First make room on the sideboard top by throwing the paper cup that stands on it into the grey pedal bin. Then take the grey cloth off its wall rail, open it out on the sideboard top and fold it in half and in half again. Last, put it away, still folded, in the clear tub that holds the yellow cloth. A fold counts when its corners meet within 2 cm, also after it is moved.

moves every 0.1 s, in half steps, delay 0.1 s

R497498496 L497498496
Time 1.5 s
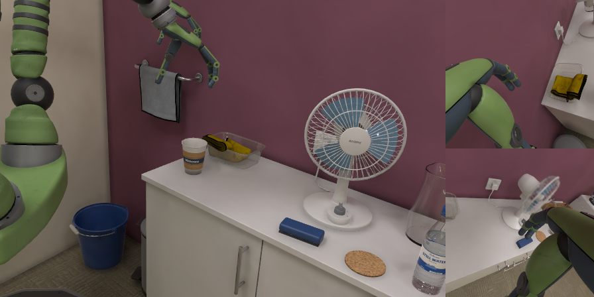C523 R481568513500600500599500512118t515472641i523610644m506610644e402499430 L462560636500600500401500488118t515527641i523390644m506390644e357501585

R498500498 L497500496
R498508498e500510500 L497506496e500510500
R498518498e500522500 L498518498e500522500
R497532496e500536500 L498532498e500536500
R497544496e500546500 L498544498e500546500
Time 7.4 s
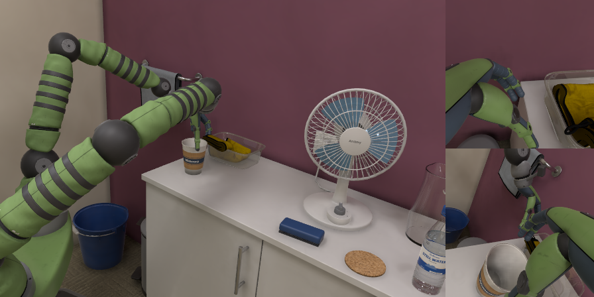C523 R487630573497598517486482597114t515477643i523605644m506606644e448592458 L489650632544581461445490417071t515502645i523416644m506416643e371565593

hold
hold
R495496497 L497496496
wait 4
R497526505 L518510486
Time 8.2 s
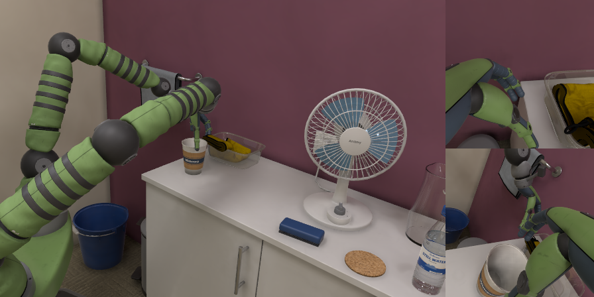C523 R487629572497598517486482597114t515477643i523605644m506606644e448592457 L489650632544581461445490417071t515502645i523416644m506416643e371565593

R494554509t500501500i500498500m500498500 L537524472
R494580509t500503501i500499500m500499500 L551530461
R497584505t500502500m500498500 L555528458
R498562500t500505500i500496500m500495500 L554516456
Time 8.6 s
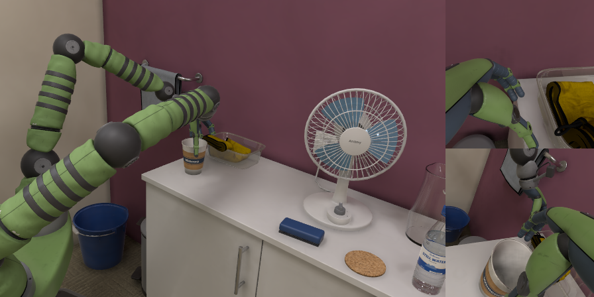C523 R486639574497598517486482597110t515479643i523604644m506604644e450594457 L496654628544581461445490417071t515502645i523416644m506416643e376567594

L554508454
Rt500504500i500496500m500495500 L561502448
Rt500503503i500496500m500495500 L566498445
Rt500504500i500496500m500495500 L573496440
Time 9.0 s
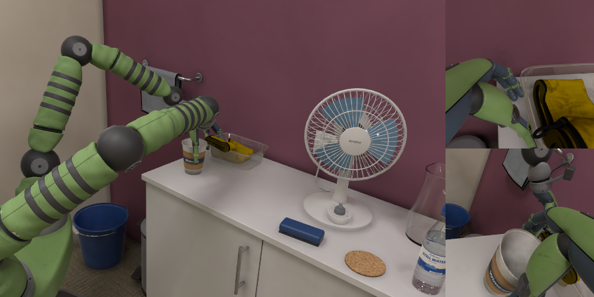C523 R486644574497598517486482597100t515484644i523599644m506598644e451595456 L505655620544581461445490417071t515502645i523416644m506416643e383567593

Rt500502501i500496500m500495500 L577496437
R498498498t500499499i500496500m500495500 L578498435
Rt499499501i500496500m500495500 L580498434
Rt500505499i500496500m500495500 L580498434
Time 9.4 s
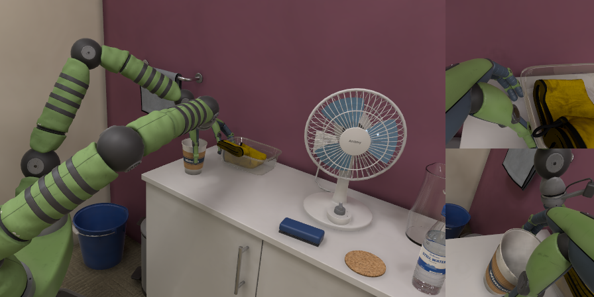C523 R486644574497598517486482597093t515485644i523594644m506591644e451595456 L517655611544581461445490417071t515502645i523416644m506416643e393569588

Rt500506499i500496500m500495500 L578498435
Rt500505499i500496500m500499500 L578496435
Rt500508504i500495500 L578496435
Rt500512506i500492500m500494499 L576496435
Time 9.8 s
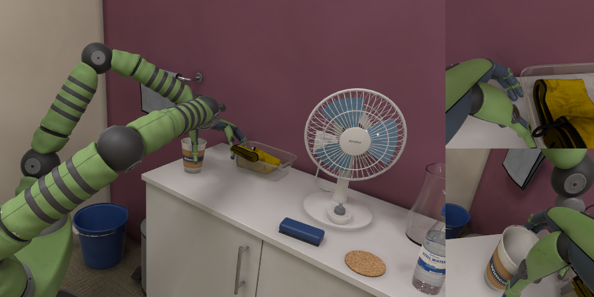C523 R486644574497598517486482597093t515485643i523594644m506592644e451595456 L529655601543581461445490417071t515502645i523416644m506416643e404571582

Rt500513505i499490500m500493499 L569496441
Ri499491500m500493499 L552492454
Rt500507501i499491500m500493499 L529484471
Rt500505499 L486464501
